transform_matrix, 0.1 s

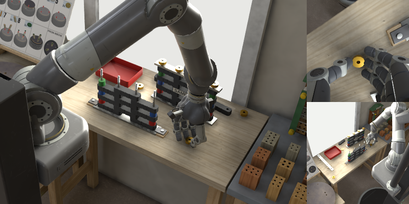R 518 -221 868, -1 0 -100, 48 88 0, 24, tips 0 -24 175, 30 22 177, 0 24 179, -30 20 177. Base. Camera -554 -716 1975, 66 40 -63, 56 -83 6
matrix: -0.876 0.483 -0.007 0.518 0.483 0.876 0.002 -0.221 0.007 -0.002 -1.000 0.868; gripper: 0.024; thumb: 0.000 -0.024 0.175; index: 0.030 0.022 0.177; middle: 0.000 0.024 0.179; ring: -0.030 0.020 0.177
base: 0.000 0.000 0.000

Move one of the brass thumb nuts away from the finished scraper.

matrix: -0.877 0.480 -0.003 0.519 0.480 0.877 0.000 -0.221 0.003 -0.002 -1.000 0.866; gripper: 0.009; thumb: 0.000 -0.021 0.174; middle: 0.000 0.018 0.177; ring: -0.030 0.021 0.177
